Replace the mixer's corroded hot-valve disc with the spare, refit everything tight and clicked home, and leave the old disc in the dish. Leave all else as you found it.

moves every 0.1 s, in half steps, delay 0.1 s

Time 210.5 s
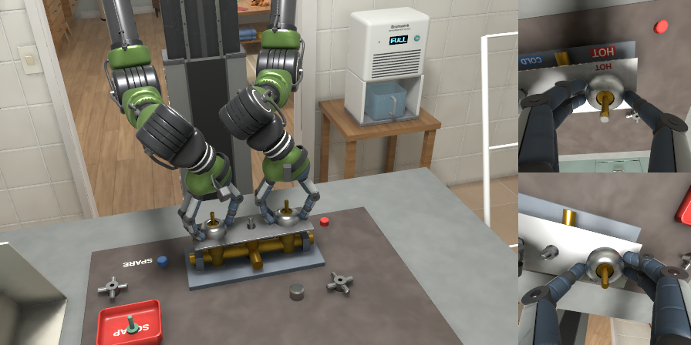C530 R474641442500600499419499441049t500466645i512532647m488532646e428595513 L510641450500600499600500508049t500534645i512468647m488468646e510594534

R500498504500492500500t500501500i500496500m500500501 L500496504500490500500t500499500i500501500m500501500
Rt500504499i500496499m500497499 Lt500494499i500504499m500503499
Rt500509498i500492498m500492498 Lt500489497i500507498m500506498
R500498502t500513496i500489497m500488497 Lt500486497i500509498m500509498
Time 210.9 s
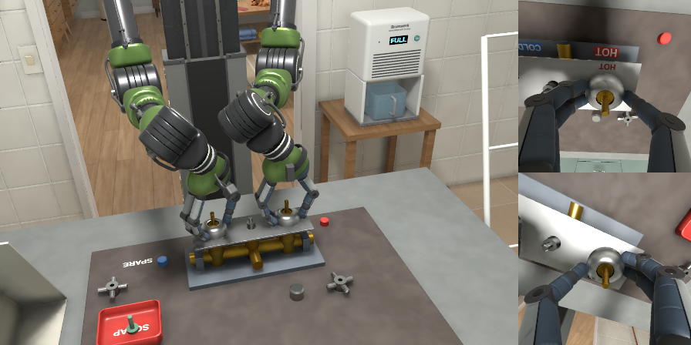C530 R474641442500600499426499433045t500468645i512530647m488532647e429594511 L510641450500600499598500519045t500532645i512470647m488471646e510593532

R500498502500508500500m500490498 L500498502500508502500t500487497
R500498502500544500500t500513497i500489498m500489498 L498498502500546502500t500486497i500510498m500510498
R500498502500586500500 L498498502500588500500m500509498
R500496502498614500500 L498498502500616500500
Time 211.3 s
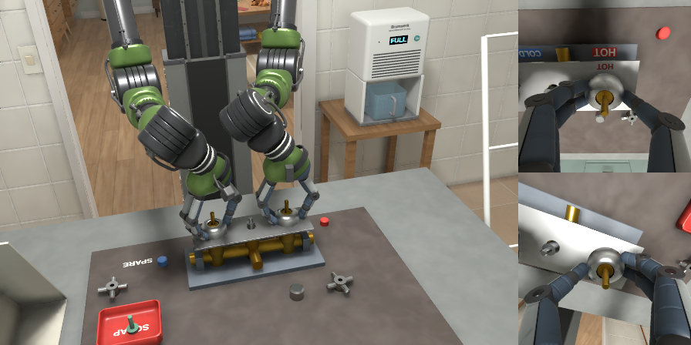C530 R474641442499600500417499445042t500470645i512529646m488530646e429594512 L510641450499600500600501504041t500531645i512472646m488473646e510594533

R500498504498626498500 L498498502500628498500i500510498
R500498504498628498500 L500498502498632500500
R500498504498628498500 L500498502498632500500
R500498504498628498500 L500498502498632500500
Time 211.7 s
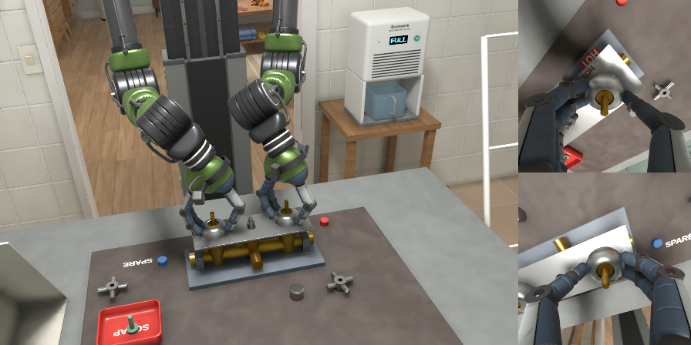C530 R474641442499600500402499517042t500470645i512529647m488530646e425600523 L510641450500600501575501433041t500530645i512471646m488473646e512599544

R500498504498622498500 L500498502496624500500
R500498502498592498500 L500498502496592500500
R502498502498554500500t500510498i500492498m500493499 L500498502496554502500t500490498i500508498m500507499
R502498502498524500500t500503500i500497500m500498500 L500498500498524502500t500497500i500503500m500502500
